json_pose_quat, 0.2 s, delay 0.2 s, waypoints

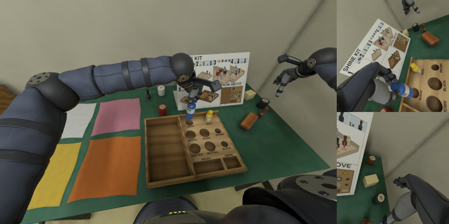R 500 -670 162, 0 1 -100, 77 -64 0, 96, tips 15 -12 123, 21 106 124, 4 106 125, -13 107 122, -28 104 102. L 477 -200 186, 2 1 -100, -65 76 -1, 14, tips 16 -29 125, 24 -59 125, 6 -58 126, -10 -43 56, -22 -42 51. Base. Head -12 49. Camera 127 -17 543, 65 -14 -75, -21 -98 0
{"right": {"position": [0.500, -0.670, 0.162], "rotation": [0.002, -0.906, -0.424, -0.001], "gripper": 0.096, "thumb": [0.015, -0.012, 0.123], "index": [0.021, 0.106, 0.124], "middle": [0.004, 0.106, 0.125], "ring": [-0.013, 0.107, 0.122], "little": [-0.028, 0.104, 0.102]}, "left": {"position": [0.477, -0.200, 0.186], "rotation": [0.010, -0.346, 0.938, 0.000], "gripper": 0.014, "thumb": [0.016, -0.029, 0.125], "index": [0.024, -0.059, 0.125], "middle": [0.006, -0.058, 0.126], "ring": [-0.010, -0.043, 0.056], "little": [-0.022, -0.042, 0.051]}, "base": [0.000, 0.000, 0.000], "head": [-0.210, 0.847]}

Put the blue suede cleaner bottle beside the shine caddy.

{"right": {"position": [0.500, -0.669, 0.162]}, "left": {"position": [0.474, -0.205, 0.153], "rotation": [0.011, -0.342, 0.940, -0.001], "gripper": 0.000, "thumb": [0.015, -0.043, 0.121], "index": [0.023, -0.053, 0.123], "middle": [0.006, -0.050, 0.122], "little": [-0.021, -0.041, 0.051]}}
